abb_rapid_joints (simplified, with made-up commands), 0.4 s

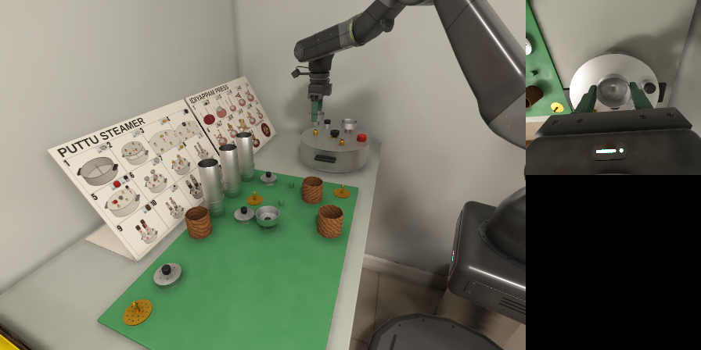R joints 18 55 51 0 74 -31, 664 -266 165, 0 0 -100, 23 -97 0, 59. Torso joints 457. Base. Camera 254 604 468, 53 -68 -50, -80 -59 -4
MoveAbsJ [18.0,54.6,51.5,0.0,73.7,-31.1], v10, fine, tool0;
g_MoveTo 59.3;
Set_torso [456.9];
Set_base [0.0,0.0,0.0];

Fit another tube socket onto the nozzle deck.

MoveAbsJ [18.0,54.9,51.9,0.0,73.0,-31.0], v20, fine, tool0;
g_MoveTo 49.6;
Set_base [0.0,-0.1,0.0];
